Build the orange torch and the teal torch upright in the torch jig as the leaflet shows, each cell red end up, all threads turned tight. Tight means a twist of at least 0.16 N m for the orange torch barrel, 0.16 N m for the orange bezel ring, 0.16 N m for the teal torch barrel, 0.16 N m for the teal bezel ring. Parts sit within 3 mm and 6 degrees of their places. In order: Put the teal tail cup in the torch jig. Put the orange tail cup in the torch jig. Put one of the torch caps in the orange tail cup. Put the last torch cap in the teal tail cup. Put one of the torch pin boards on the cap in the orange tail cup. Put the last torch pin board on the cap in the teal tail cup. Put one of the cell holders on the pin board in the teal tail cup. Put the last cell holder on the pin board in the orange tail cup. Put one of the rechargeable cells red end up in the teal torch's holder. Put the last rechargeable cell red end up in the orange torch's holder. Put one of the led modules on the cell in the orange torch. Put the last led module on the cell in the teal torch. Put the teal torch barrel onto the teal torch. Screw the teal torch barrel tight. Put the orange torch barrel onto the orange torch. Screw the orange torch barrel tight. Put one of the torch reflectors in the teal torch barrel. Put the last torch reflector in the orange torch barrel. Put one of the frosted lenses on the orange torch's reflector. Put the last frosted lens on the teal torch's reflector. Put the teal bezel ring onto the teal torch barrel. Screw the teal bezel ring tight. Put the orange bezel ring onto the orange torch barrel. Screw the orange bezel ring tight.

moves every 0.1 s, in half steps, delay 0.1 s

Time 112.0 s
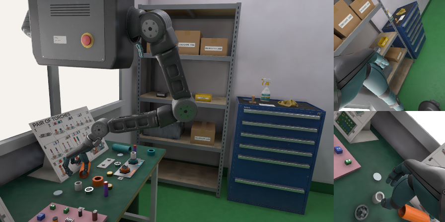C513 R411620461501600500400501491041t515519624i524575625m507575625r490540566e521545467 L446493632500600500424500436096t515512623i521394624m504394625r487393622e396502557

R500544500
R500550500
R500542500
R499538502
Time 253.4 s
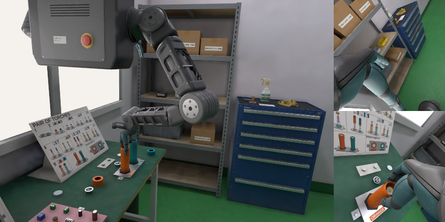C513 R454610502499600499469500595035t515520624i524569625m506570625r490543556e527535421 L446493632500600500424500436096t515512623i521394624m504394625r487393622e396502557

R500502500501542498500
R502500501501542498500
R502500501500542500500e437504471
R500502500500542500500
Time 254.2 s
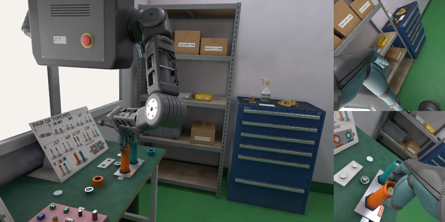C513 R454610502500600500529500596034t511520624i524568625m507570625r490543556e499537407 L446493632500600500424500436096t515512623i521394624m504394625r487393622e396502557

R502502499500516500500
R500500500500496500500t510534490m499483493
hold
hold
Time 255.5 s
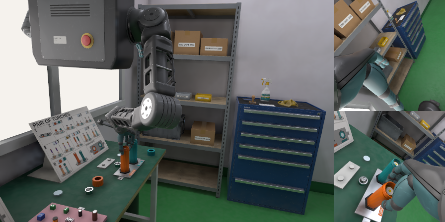C513 R454610502500600500532500595045t512515624i524574625m506576625r490543557e498537407 L446493632500600500424500436096t515512623i521394624m504394625r487393622e396502557

Rt502497500i500506500r500499505
Rt501501500r500499505
Rt501501500
Rt501501500r500499503
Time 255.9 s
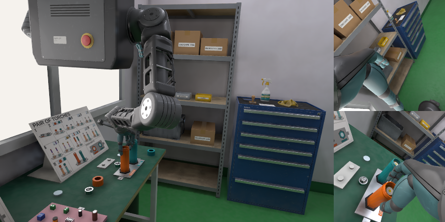C513 R454610502500600500532500595057t514510624i524583625m506583625r490541564e498537407 L446493632500600500424500436096t515512623i521394624m504394625r487393622e396502557

hold
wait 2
R498492501
R491470504
R473458507500502500500
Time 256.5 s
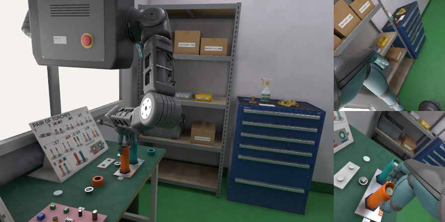C513 R454609502500600500532500595057t515511624i524583625m506583625r490540566e498537407 L446493632500600500424500436096t515512623i521394624m504394625r487393622e396502557

R444470519500506500500
R428498533500508500500e449534546
R441530552500510500500e480552582
R475552564501510498500e495550590
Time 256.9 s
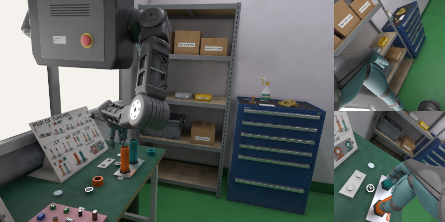C513 R442606509500600500537500593057t515511624i524583625m506583625r490540566e490542415 L446493632500600500424500435096t515512623i521394624m504394625r487393622e396502557

R497564562500510500500e487534573
R503566549500510500500e481522553
R504562528
R503548511500502500500
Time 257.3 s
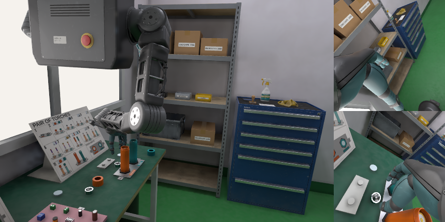C513 R442619519501600500543500590057t515511624i524583625m506583625r490540566e487548427 L446493632500600500424500436096t515512623i521394624m504394625r487393622e396502557

R501526502
hold
hold
hold
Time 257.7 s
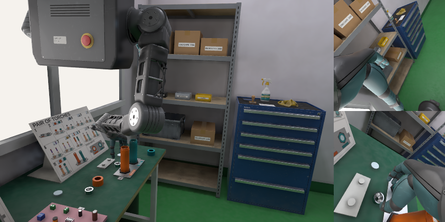C513 R442623519500600500543500590057t515511624i524583625m506583625r490540566e486548428 L446493632500600500424500436096t515512623i521394624m504394625r487393622e396502557

R501522498t500506500i500495500m500495500
R500542500
R499550502i500495500m500495500
R499544502t500508500i499496500m500497500
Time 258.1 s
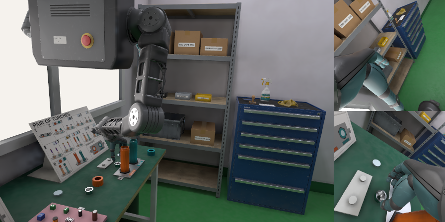C513 R442629519500600500543500590047t515516624i524578625m506578625r490540566e485549430 L446493632500600500424500436096t515512623i521394624m504394625r487393622e396502557

R500538500t500500501i499500500m500499500
R500532500t501510499i499494500m500495499r500500499
R500520500t500497500i500501500m500501500r500500501
hold
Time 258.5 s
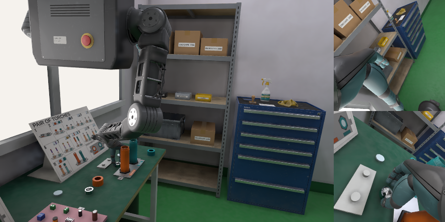C513 R442636519500600500543500590038t516522624i523574625m506574625r490540565e485550432 L446493632500600500424500436096t515512623i521394624m504394625r487393622e396502557

Rm500503501r500500501
hold
Rt500505500i500495500m500495500
Rt500506500i500495500
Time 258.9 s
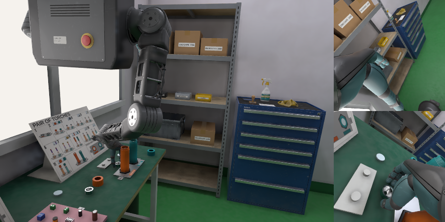C513 R442636519500600500543500590044t515517624i523576625m506576625r490540566e484550433 L446493632500600500424500436096t515512623i521394624m504394625r487393622e396502557

Ri500495500m500495500
R502500501t500505500i500495500m500495500
Rt500504500i500495500m500495500
Rt500504500i500495500m500495500
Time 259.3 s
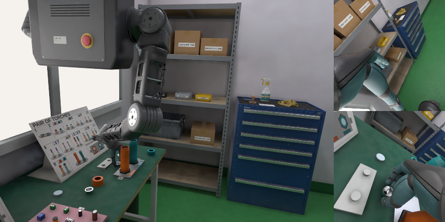C513 R442636519500600500543500590030t515524625i523569625m506569625r490540566e485550433 L446493632500600500424500436096t515512623i521394624m504394625r487393622e396502557

Rt500499500i500498500m500495500
Rt500503499m500499499
Rt500509498i500498499m500498499r500500498
Rt501514497i500495499m500497498r500500497
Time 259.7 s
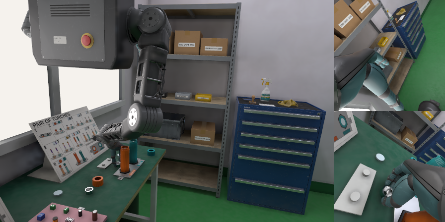C513 R442636519500600500543500590029t515524624i523568625m506568625r490540566e485550433 L446493632500600500424500436096t515512623i521394624m504394625r487393622e396502557

Rm500495498r500500497
Ri499494499m500494498r500500497
Rr500500497
R499500502r500500497
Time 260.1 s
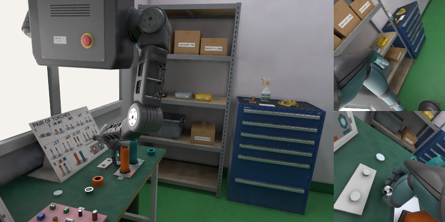C513 R442636519500600500543500590027t515526624i524568625m506568625r490540562e485550433 L446493632500600500424500436096t515512623i521394624m504394625r487393622e396502557

Rr500500497
hold
Rr500501497
R500498500
R500492500
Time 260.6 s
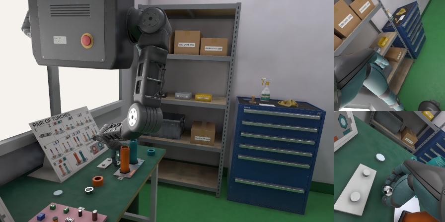C513 R442636520500600500543500590027t515526624i524568625m506568625r490541558e485550433 L446493632500600500424500436096t515512623i521394624m504394625r487393622e396502557

R501470498r500501499
R501442498
R500418500e514492475
R499406502r500501499e517494478
